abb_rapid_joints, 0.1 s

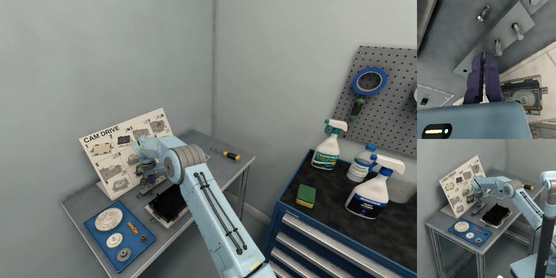R joints -8 62 14 55 -35 76 6, 725 160 43, 0 0 -100, 12 99 0, 5. Torso joints 523. Base. Camera 23 152 682, 79 -31 -53, -37 -93 0
MoveAbsJ [-7.7,62.3,14.2,54.5,-35.1,75.8,6.2], vmax, fine, tool0;
g_MoveTo 4.8;
Set_torso [523.0];
Set_base [0.0,0.0,0.0];

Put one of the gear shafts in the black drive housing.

MoveAbsJ [-7.8,61.8,14.2,54.4,-35.2,76.6,5.8], vmax, fine, tool0;
g_MoveTo 0.0;
Set_base [-0.2,-0.1,0.0];
